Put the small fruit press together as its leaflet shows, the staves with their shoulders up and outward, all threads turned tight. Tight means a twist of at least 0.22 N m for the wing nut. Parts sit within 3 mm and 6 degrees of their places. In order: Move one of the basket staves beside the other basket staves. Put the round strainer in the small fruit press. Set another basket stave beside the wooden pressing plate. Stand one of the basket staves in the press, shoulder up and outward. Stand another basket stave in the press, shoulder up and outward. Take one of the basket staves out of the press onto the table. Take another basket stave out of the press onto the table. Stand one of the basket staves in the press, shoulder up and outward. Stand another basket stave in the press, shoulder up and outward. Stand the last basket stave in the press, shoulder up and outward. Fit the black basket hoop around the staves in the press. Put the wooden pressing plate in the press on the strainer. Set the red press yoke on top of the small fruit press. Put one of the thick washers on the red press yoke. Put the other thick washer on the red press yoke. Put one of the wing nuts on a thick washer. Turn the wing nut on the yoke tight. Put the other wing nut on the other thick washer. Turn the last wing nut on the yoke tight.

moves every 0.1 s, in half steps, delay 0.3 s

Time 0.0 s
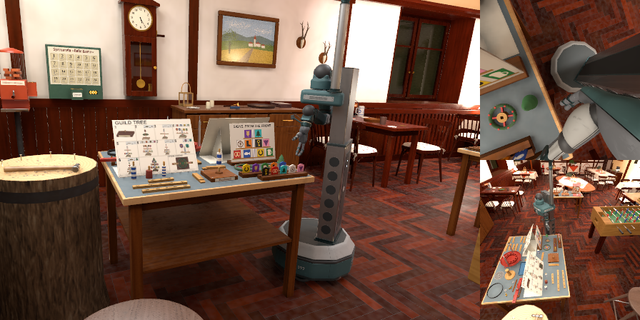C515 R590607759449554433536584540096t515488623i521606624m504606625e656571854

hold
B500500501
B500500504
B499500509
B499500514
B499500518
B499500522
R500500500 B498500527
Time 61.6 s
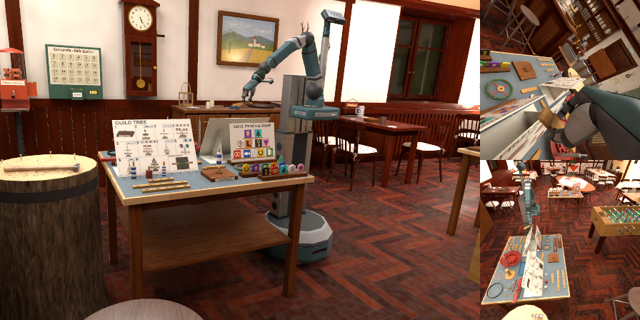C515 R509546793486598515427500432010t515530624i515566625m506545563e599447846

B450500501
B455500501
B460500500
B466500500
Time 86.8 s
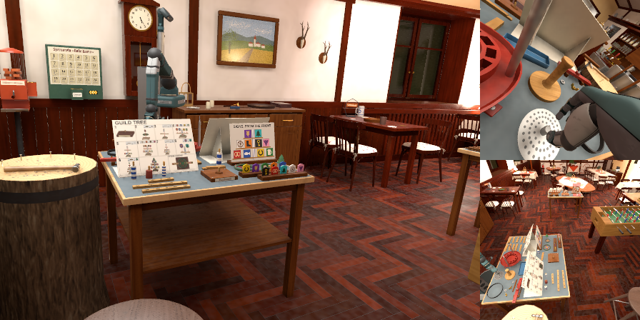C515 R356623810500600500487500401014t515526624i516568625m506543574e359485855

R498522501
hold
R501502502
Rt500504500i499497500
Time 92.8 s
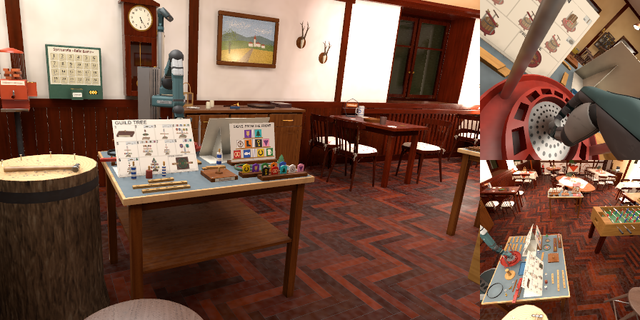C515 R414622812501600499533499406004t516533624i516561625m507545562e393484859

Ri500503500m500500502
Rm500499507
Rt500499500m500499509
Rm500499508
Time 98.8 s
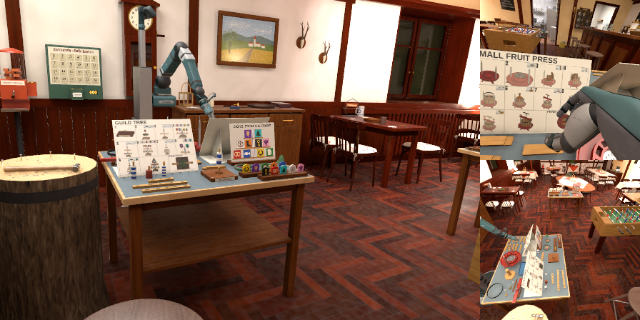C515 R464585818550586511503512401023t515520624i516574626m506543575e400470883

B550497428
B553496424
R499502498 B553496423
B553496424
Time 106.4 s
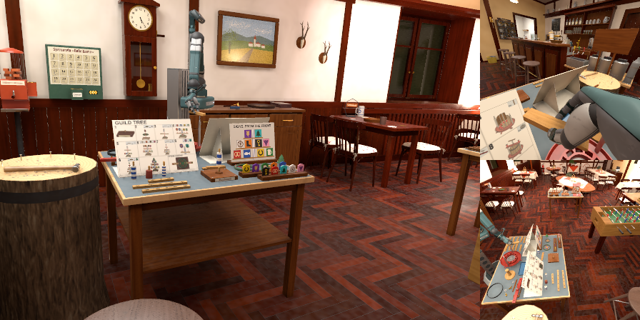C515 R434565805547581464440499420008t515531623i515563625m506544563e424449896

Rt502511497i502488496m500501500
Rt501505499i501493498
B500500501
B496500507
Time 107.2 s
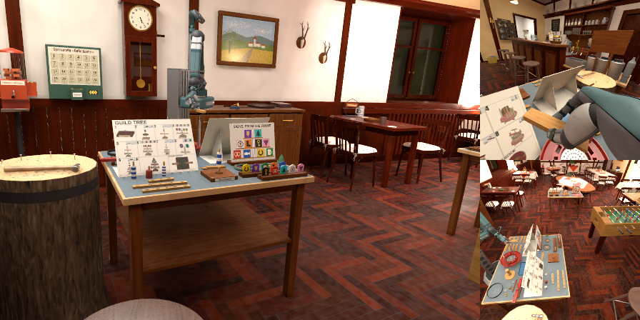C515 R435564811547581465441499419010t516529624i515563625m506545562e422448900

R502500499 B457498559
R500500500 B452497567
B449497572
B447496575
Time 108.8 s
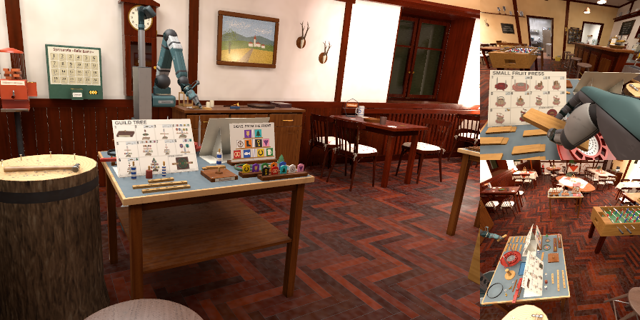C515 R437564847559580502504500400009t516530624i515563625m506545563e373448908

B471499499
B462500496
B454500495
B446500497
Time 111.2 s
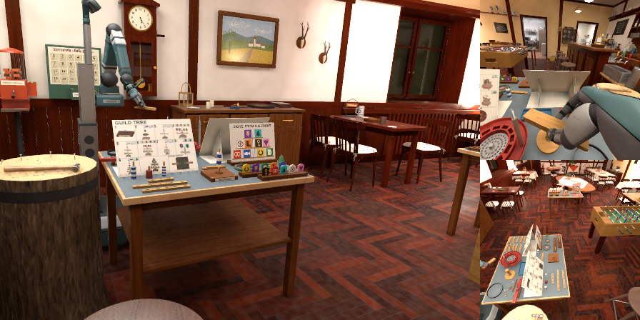C515 R352564804559581502504500400009t516530624i515563625m506545563e288448866

R505594502500498500500
R505602502
R504606504t501508498i501491498
R503606505
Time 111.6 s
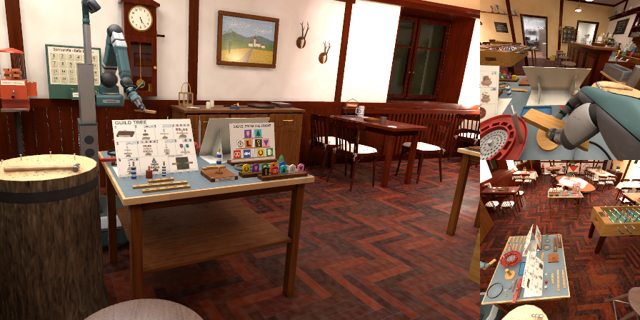C515 R353574805559581502504500400009t516530624i515563625m506545563e297454856

R503608505500498500500
R503608505
R504606503
R504602503t501510498i501489497
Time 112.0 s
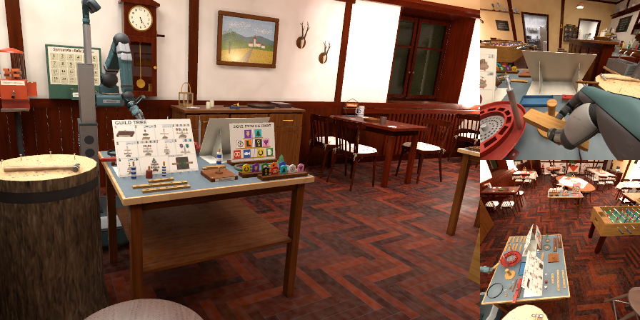C515 R354597806559580503505500400009t516530624i515563625m506545563e312472840

R502588504t501512497i502487496
R499572503500500500500t502514496i503485495
R499554503t502516495i503484494
R500540500t501514496i502486496
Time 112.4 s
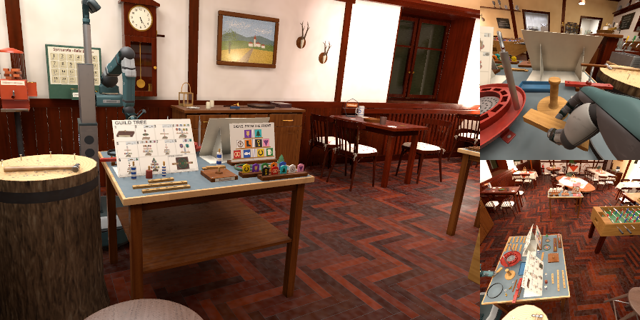C515 R355619807559580504506500400009t516530624i515563625m506545563e322493830

R500534500t501512497i501488497
R499528498t501510497i501490497
R498516501t501508498i501491497
R498506501t501507498i501492497
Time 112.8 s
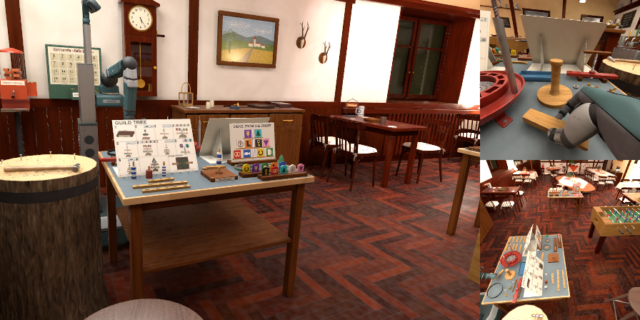C515 R355630807559580504507500400009t516530624i516563625m506545563e324503828

R500500500i501492498
hold
Rt500506499i501494499
Rt500502500i500498500
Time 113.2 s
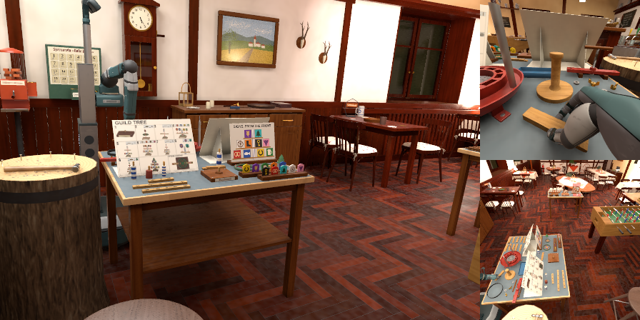C515 R355634807559580504507500400009t516530624i515563625m506545563e325506827

Rt500499500i500501500
Rt500497500i500503500
Rt500495500i500505500
Rt500491500i500509500m500498504
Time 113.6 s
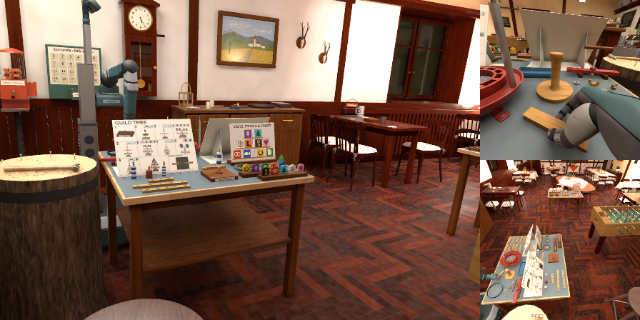C515 R355633807559580504507500400010t516529624i515564626m506545563e325505827

Rm500499504
Rt500495500m500499508
Rm500499507
Rt499500500m500500506
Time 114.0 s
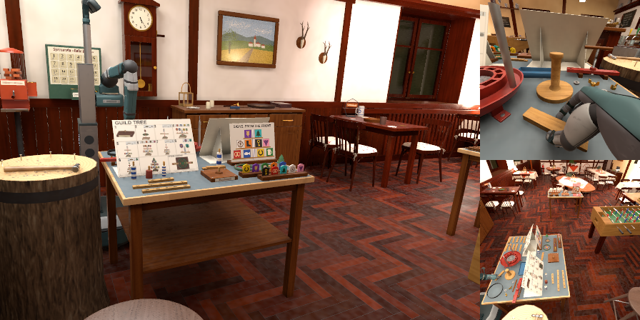C515 R355634807559580504507500400019t516523624i515571626m506544564e325505827

Rm500500504
hold
hold
R500472500
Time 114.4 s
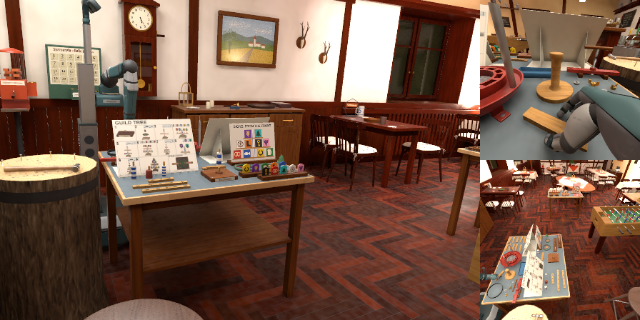C515 R355634807559580504507500400024t515520624i515574626m506543572e325505827

R496446502504502500500i500499500
R481450507519512502500
R466468512535524503500t500501500i500498500
R457486517546534504500i500499500
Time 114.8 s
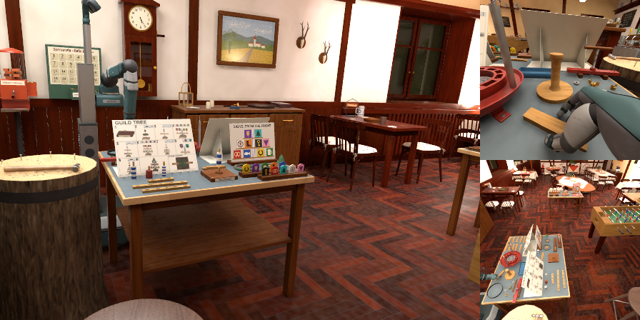C515 R355630807559580504506500400024t515520624i515574626m506543574e323499828

R452496521550540507500i500498500
R449502523551542508500i500500499
R449502523550544511500
R450502525549546514500
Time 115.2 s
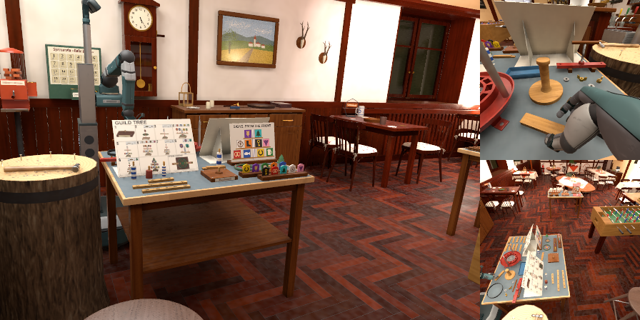C515 R347624810559579514486527405023t515521624i515573626m506543574e318487831

R450502525546548515500i500501500
R451502527542548517500t500505499i500496500
R451500527541548520500t500501500i500499501
R453500527540548523500t500506500i500496500
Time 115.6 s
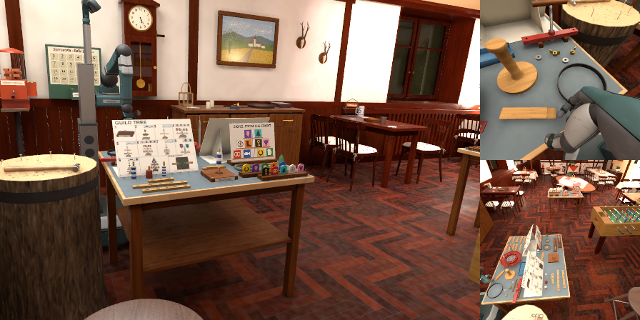C515 R337624816559578522454554430022t515521624i515573625m506544574e313480832

R454502529539550525500t500498500i500501500
R457502530537548529500t500499500
R458502532536548531500i500501500
R461502535534548537500
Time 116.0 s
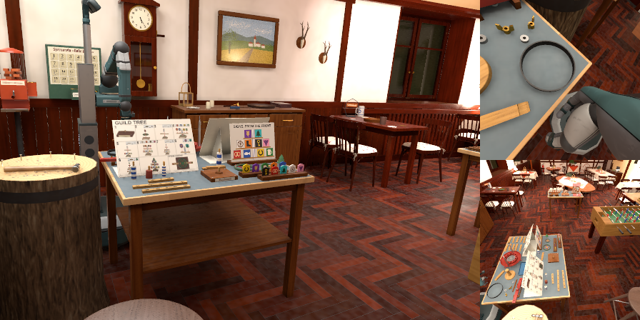C515 R326624822555580524426560469018t515524624i515571625m506544574e310478832

R462502536532546538500i499501500
R464502536529542541500t500505500i500496500
R464502536527540545500t500499500i500501500
R467502532524536544500t501505499i501494499m500500499
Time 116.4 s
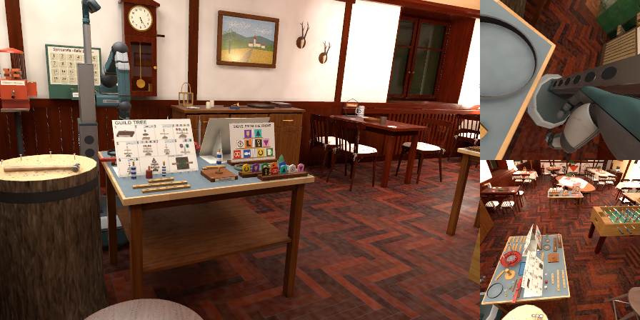C515 R316625829543586527410541512020t515522624i516571625m506544574e310480830

R473500527519528538500t500498500i500501500m500500501
R484500517512516523500
Rt500498501i499502501m500500501
hold
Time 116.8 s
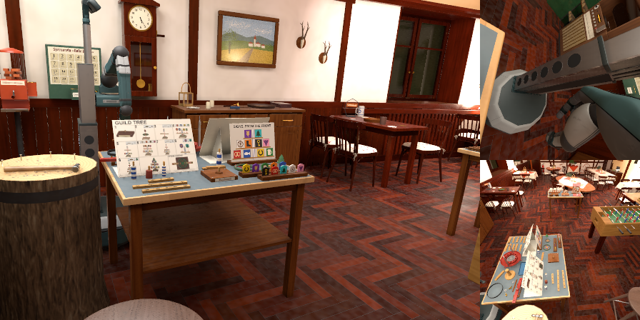C515 R308625836523592533410508543016t515525624i516569625m506544574e312488826

hold
hold
B503500500
B508500500
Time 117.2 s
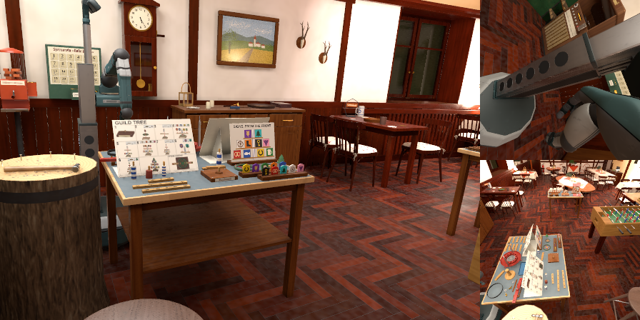C515 R306625837519592535412500547019t515523624i515571626m506543575e312489825

B515500500
B521500500
B527500501
B532500501
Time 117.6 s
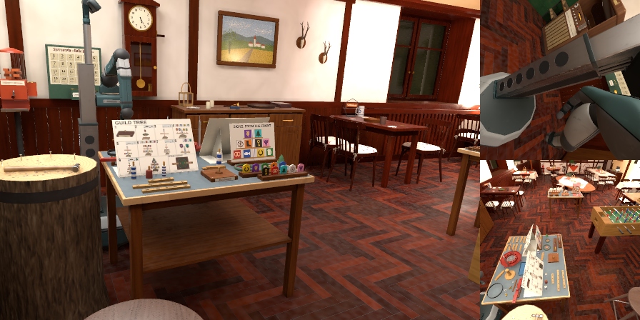C515 R308625838519592535412500547019t515523624i515571626m506543575e315489827

B537500501
B542500501
B548500501
B552500501
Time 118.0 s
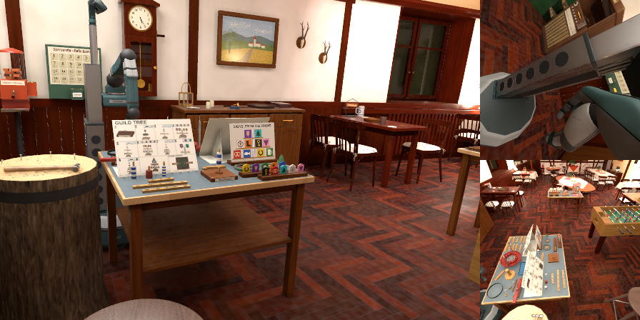C515 R319625844519592535412500547019t515523624i515571626m506543575e327489833

B556500501
B560500501
B564500501
B567500501
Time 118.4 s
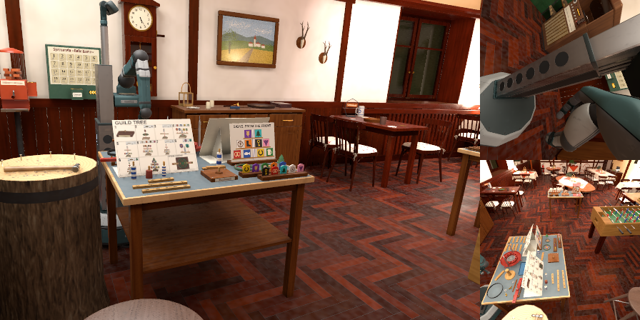C515 R338625853519592535412500547019t515523624i515571626m506543575e347489843

B569500501
B571500501
B573500501
B574500501
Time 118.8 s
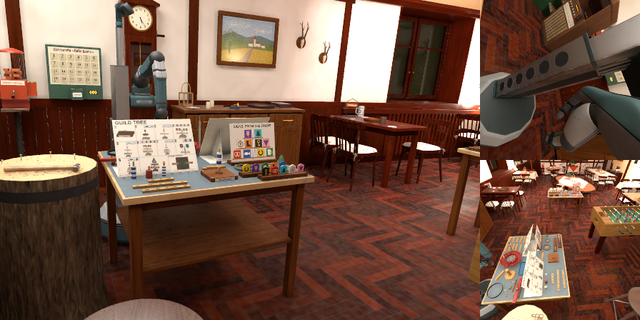C515 R364625866518592535412500547019t515523624i515571626m506543575e373489856

B575500501
B575500501
B573500502
B572500502
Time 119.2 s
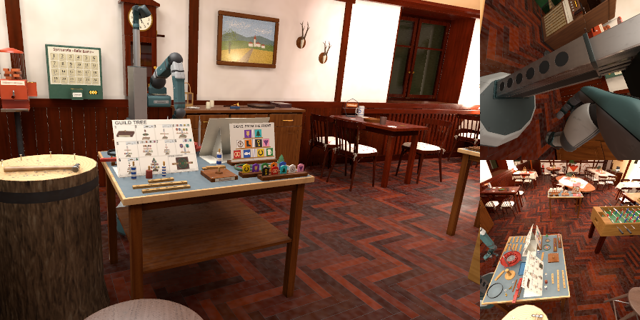C515 R392625880518592535411500547019t515523624i515571626m506543575e402489870

B571500501
B570500501
B567500501
B564500501
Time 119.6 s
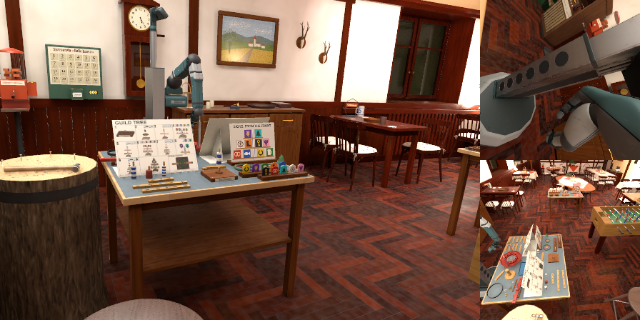C515 R420625894518592535411500546019t515523624i515571626m506543575e430489884

B561500501
B557500501
B553500501
B548500501
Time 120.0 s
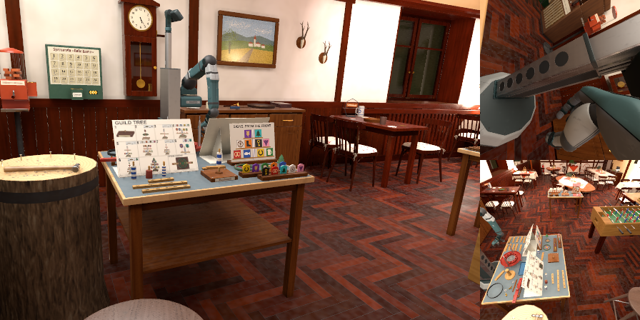C515 R446625907518592535411500546019t515523624i515571626m506543575e455489897

B543500501
B538500500
B533500500
B527500500
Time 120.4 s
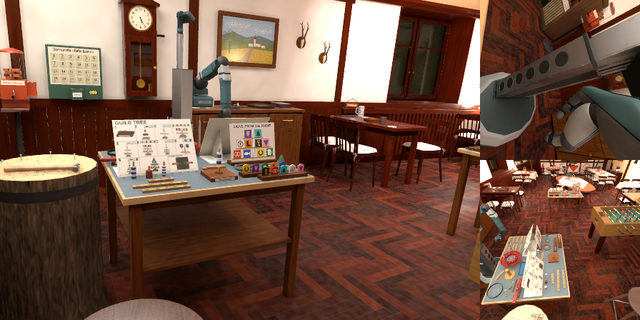C515 R466625918518592535411500546019t515523624i515571626m506543575e474489907

B521500501
B515500500
B509500500
B504500499
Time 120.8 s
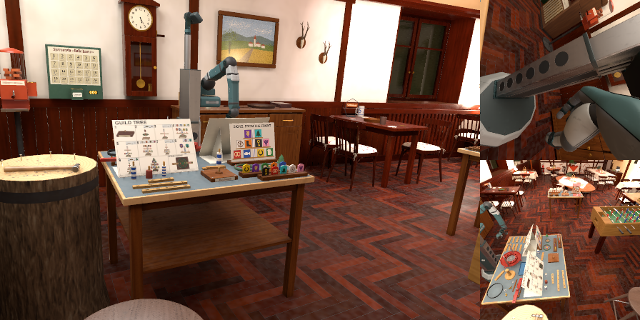C515 R478625924518592535411500546019t515523624i515571626m506543575e485489912

B501500492
B500500479
B499500464
B499500452
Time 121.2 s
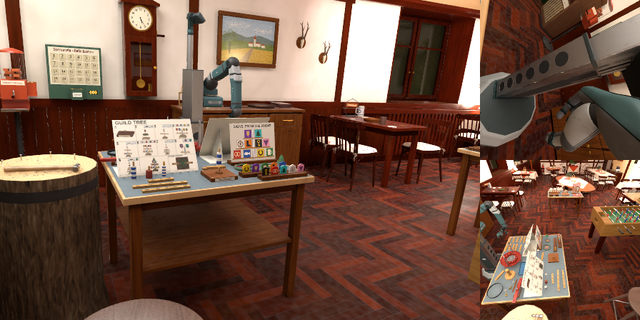C515 R481625925518592535411500546019t515523624i515571626m506543575e487489913

B500500442
B500500434
R500500500 B500500428
B500500425
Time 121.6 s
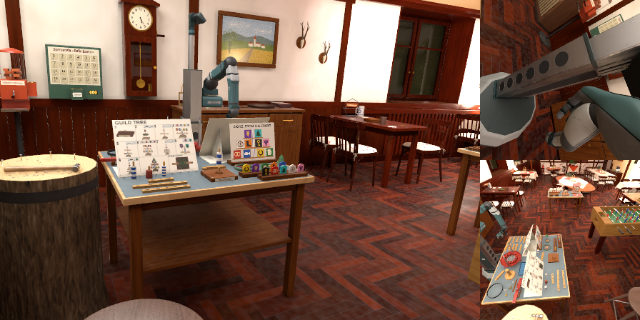C515 R476625920522592533417500556019t515523624i515571626m506543575e479489906

B500500424
R500500500 B500500427
B500500432
B500500439
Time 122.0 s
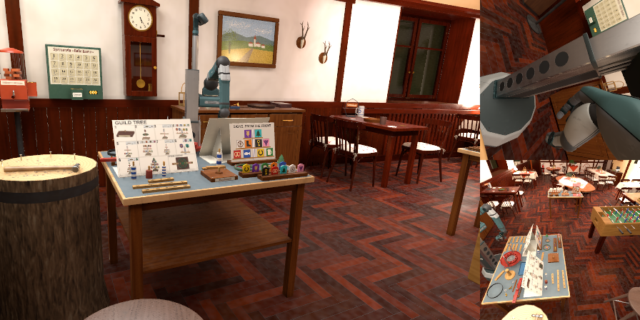C515 R464625911529592527431500572019t515523624i515571626m506543575e464489897

B500500448
B500500460
B500500473
B500500487
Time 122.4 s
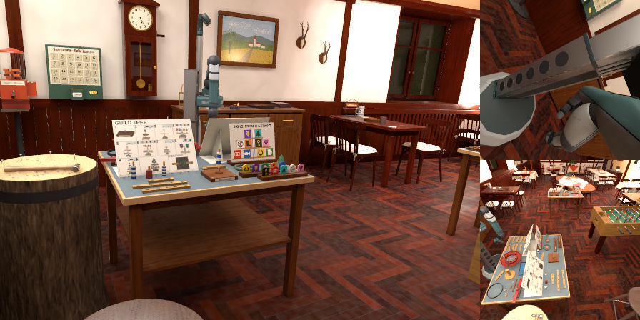C515 R452625905533592521446500584019t515523624i515571626m506543575e450489892

R503500501
hold
hold
hold
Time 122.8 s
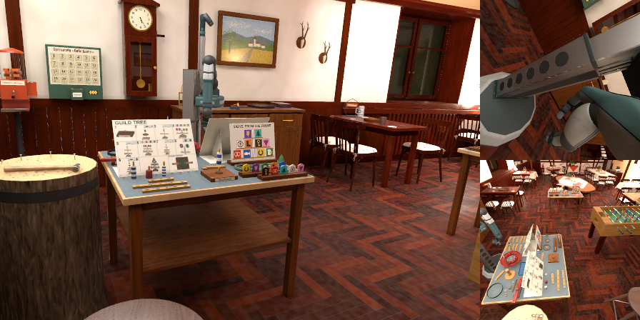C515 R448625904535592519452500588019t515523624i515571626m506543575e446489891

R502476486
R503450470
R504428458498500501500
R505418451
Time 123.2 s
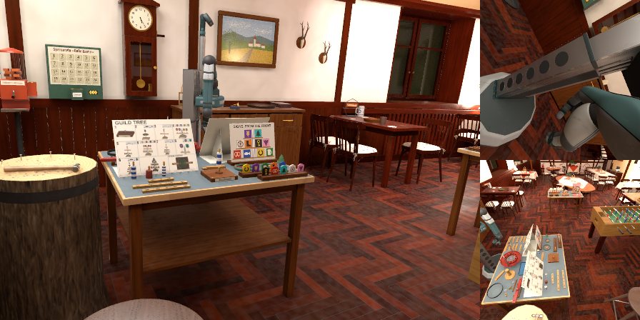C515 R448624904534592519452500588019t515523624i515571626m506543575e447488892

R507414443501498502500
R509416437
R507424428
R507436419498500501500
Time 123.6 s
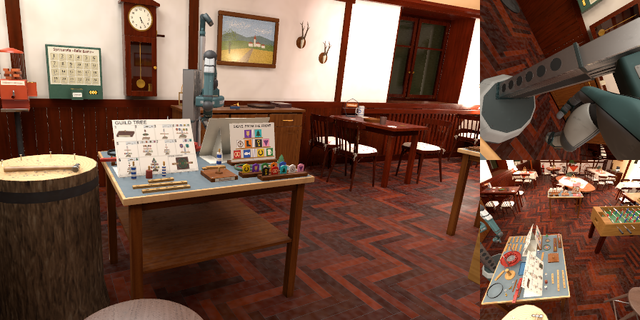C515 R449609894534593518452501588019t515523624i515571626m506543575e448477899

R509452409
R512468403501498502500
R512488398
R511508396498500501500
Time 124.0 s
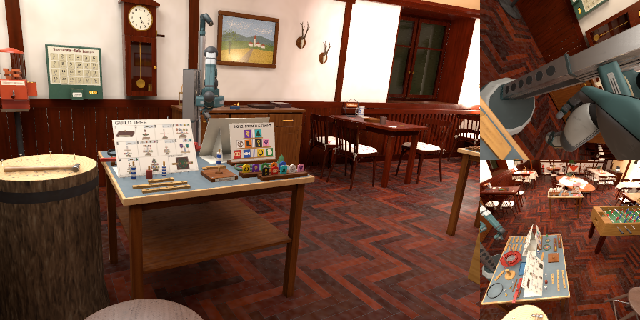C515 R451593878532593518451500587019t515523624i515571626m506543575e449474901

R509534406
R509558420498500501500
R507582441498502501500
R504598462496502502500
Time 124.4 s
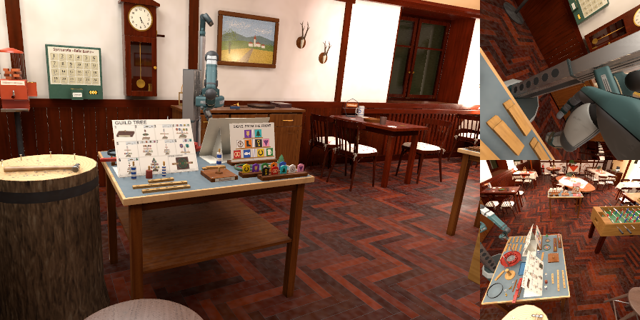C515 R455592857531593518450500587019t515523624i515571626m506543575e451488892

R501604484496502502500
R500598496
R500576500
R500550500
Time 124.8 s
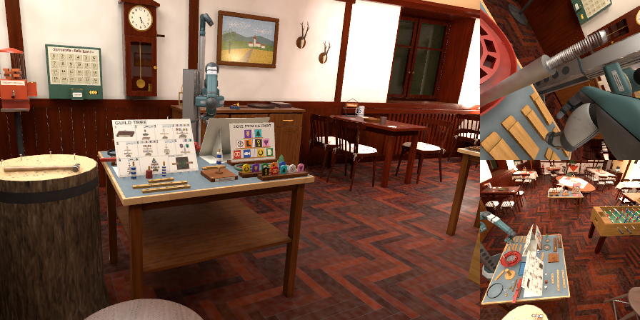C515 R456609846530594518451499587019t515523624i515571626m506543575e452508884

R498528501498502501500
R498516501
R500508500
hold
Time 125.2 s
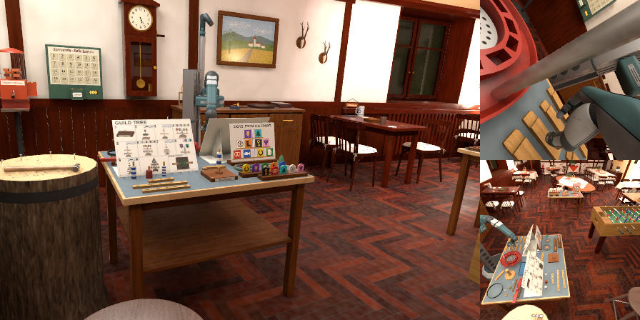C515 R456624845530594517451500587019t515523624i515571626m506543575e452517882

hold
hold
R496518497
R493536495501498497500
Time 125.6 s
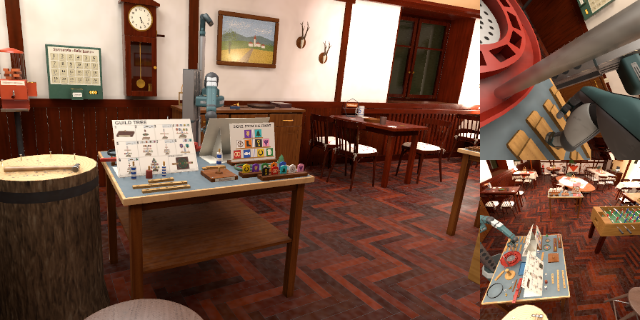C515 R456625845529594516452500588019t515523624i515571626m506543575e452518882

R492542493
R493536495501500497500
R495522498
hold
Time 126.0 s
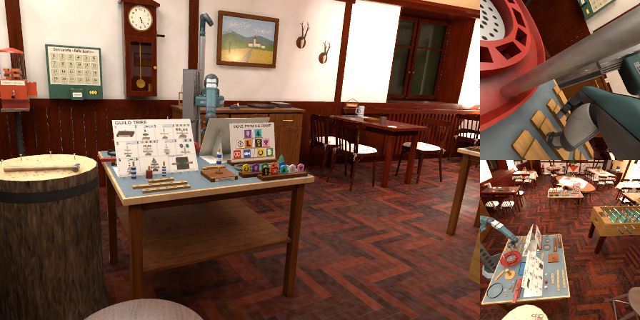C515 R456630845531594517451500587019t515523624i515571626m506543575e451525881

hold
Rt500506500i500494500
hold
Ri501493500
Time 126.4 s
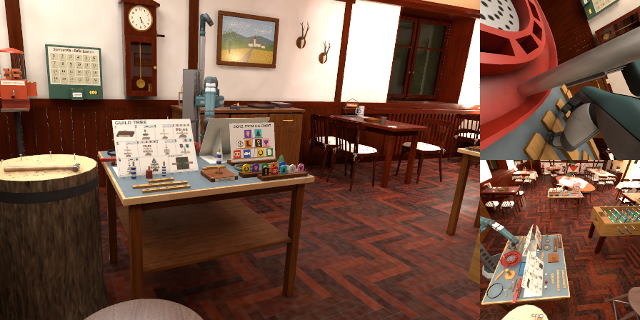C515 R455633844531593517451500587019t515523624i515571626m506543575e451528881

Rt501505500i501492500
Rt501500500i501496500
Rt501502499i501495498m500500499
R502502499t500502499m500500498
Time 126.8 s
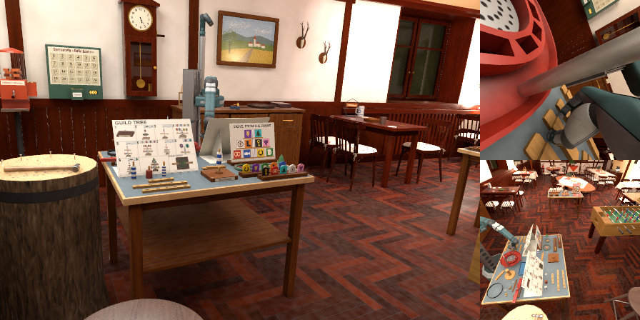C515 R455633844531593517451500587012t515528625i515567626m506543574e451528881

R499496498t500506499i501493498m500500497
R496484497t500505499
R495468498501500497500m500500498
R496458497
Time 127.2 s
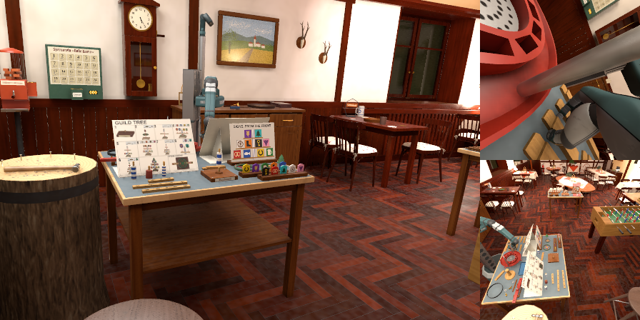C515 R455633844531593517451500587012t515528624i515565625m506544573e451528881

R500454500
R504450503500500500500
R509452505499500503500
R514456506
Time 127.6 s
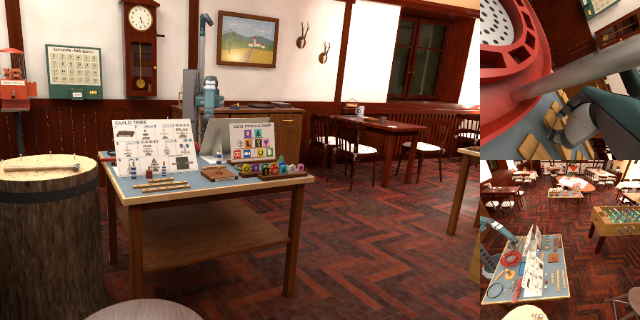C515 R454626843532593518451500587011t515528625i515565626m506544571e450521882

R521462510498500505500
R525466514498500505500
R535472521497500508500
R543476523495500509500
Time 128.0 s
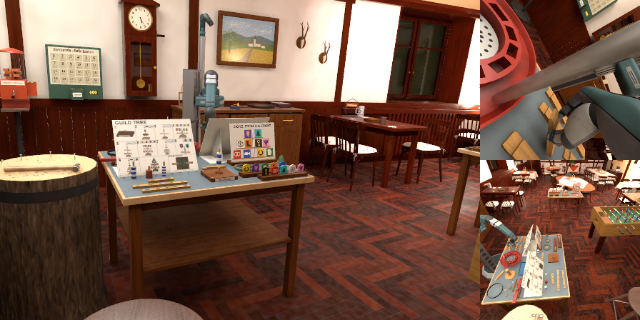C515 R456617845530594517451500587011t515528625i515565626m506544571e452511883

R548484525494500510500
R549488527494500510500
R547494528496500511500
R545500524496500511500
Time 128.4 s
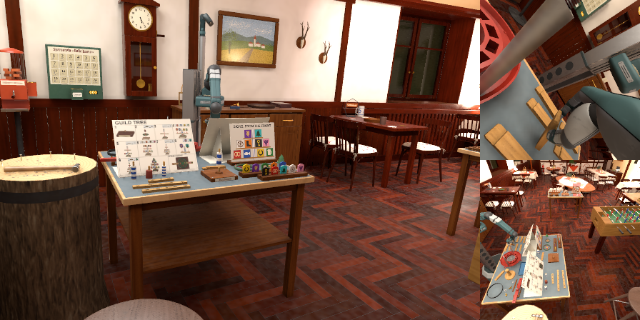C515 R464611849524596513451500587011t515528625i515565626m506544571e459501887

R537504520497500508500
R525502514498500505500
R512500507
hold
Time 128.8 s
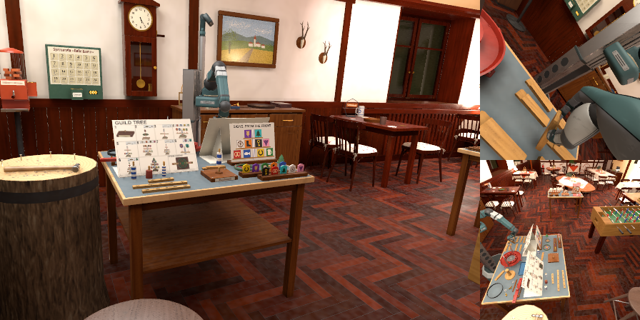C515 R474611855517598509451500587011t515528624i515564626m506544571e467498890

R497502499499500498500
hold
hold
R504474496499494494500t501508499
